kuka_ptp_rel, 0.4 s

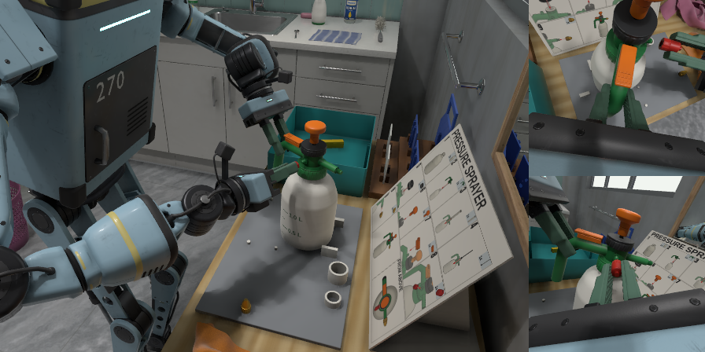R joints 44 44 -60 113 -10 0 -153, 465 -42 222, 54 84 0, 73 -47 51, 14. L joints 65 37 -67 130 -146 81 49, 431 66 207, 55 -34 -76, -53 -85 0, 21. Torso joints 492. Base. Camera 610 -708 651, -23 80 -55, 96 29 1

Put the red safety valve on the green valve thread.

R: PTP_REL {A1 0.78, A2 -0.37, A3 -0.82, A4 0.20, A5 0.02, A6 -1.58, A7 0.14}
R: GRIP(0.1)
L: GRIP(8.3)
